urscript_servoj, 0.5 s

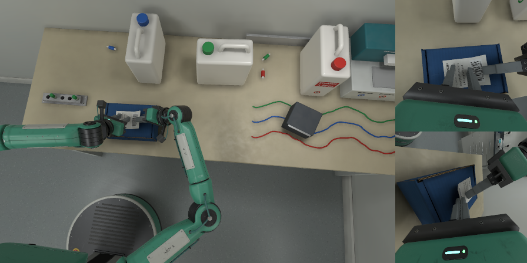R joints 69 49 -62 78 -51 77 -162, 665 -229 922, -6 85 -52, -3 52 86, 0. L joints 100 0 -100 81 -110 69 76, 664 -162 923, 52 -15 -84, -21 -98 5, 30. Torso joints 518. Base. Camera 454 -518 1883, 20 4 -98, 13 -99 -2
servoj([1.2060, 0.8536, -1.0902, 1.3573, -0.8816, 1.3458, -2.8308]) # right
rq_move(255) # right
servoj([1.7521, -0.0050, -1.7405, 1.4101, -1.9121, 1.2037, 1.3274]) # left
rq_move(187) # left
set_torso([0.518])
set_base([0.000, 0.000, 0.0000])

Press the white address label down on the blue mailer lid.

servoj([1.2061, 0.8524, -1.0905, 1.3541, -0.8818, 1.3470, -2.8324]) # right
servoj([1.7374, -0.0080, -1.7509, 1.4073, -1.9259, 1.1932, 1.3341]) # left
set_base([0.000, 0.000, 0.0003])
